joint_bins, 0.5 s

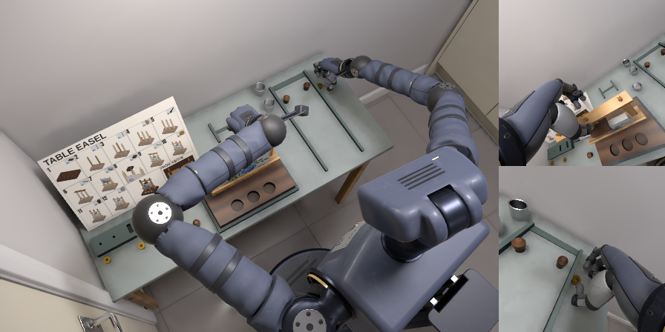R joints 40 54 -63 57 76 -23 14, 592 -478 32, 4 17 -98, 98 -21 0, 19, tips 16 23 106, 17 71 107, 6 44 74, -10 40 66, -21 39 59. L joints 104 17 -101 110 62 -76 87, 498 -32 347, 0 2 -100, -98 20 0, 42, tips 15 -16 125, 23 -79 127, 6 -67 122, -10 -40 66, -22 -39 60. Torso joints 765. Base. Camera 105 339 1405, 28 -27 -92, -67 -74 1

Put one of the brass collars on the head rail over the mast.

128 128 128 128 128 128 128 51 128 128 128 128 128 128 128 128 128 128 128 128 128 128 128 128 128 128 128 128 128 128 191 128 143 126 124 114 126 129 139 98 128 128 128 128 128 128 128 128 128 128
